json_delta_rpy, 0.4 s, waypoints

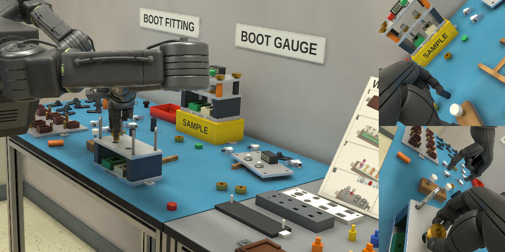R 368 -12 105, 4 9 -99, 40 91 10, 16, tips 12 23 104, 19 52 105, 4 53 104, -9 36 47, -18 35 43. L 433 149 122, 0 0 -100, -100 -3 0, 35, tips 13 -7 105, 13 -72 106, 5 -37 62, -8 -34 56, -18 -33 50. Base. Camera -338 -1383 549, 54 80 -27, 83 -55 4

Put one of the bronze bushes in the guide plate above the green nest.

{"right": {"position": {"x": -0.7, "y": -0.1, "z": -3.1}, "rotation": {"roll": 2.5, "pitch": 4.0, "yaw": 0.6}, "grip": 0.02, "thumb": {"thumb_x": 3.2, "thumb_y": 21.4, "thumb_z": -7.6}, "index": {"index_x": -1.4, "index_y": -12.3, "index_z": -4.8}, "middle": {"middle_x": 0.1, "middle_y": -7.9, "middle_z": -3.2}, "ring": {"ring_x": -0.3, "ring_y": -0.6, "ring_z": 0.5}, "little": {"little_x": 0.5, "little_y": -0.4, "little_z": 0.1}}, "left": {"position": {"x": 0.6, "y": 0.3, "z": -0.2}, "rotation": {"roll": -0.1, "pitch": -0.1, "yaw": 0.0}, "thumb": {"thumb_x": 0.0, "thumb_y": 0.2, "thumb_z": 0.0}, "index": {"index_x": 0.0, "index_y": -0.2, "index_z": 0.0}, "middle": {"middle_x": 0.0, "middle_y": -0.1, "middle_z": 0.4}, "ring": {"ring_x": 0.0, "ring_y": 0.4, "ring_z": 0.1}, "little": {"little_x": 0.2, "little_y": 0.0, "little_z": 0.1}}, "base": {"forward": 0.1, "left": -0.2, "turn_left": 0.0}}
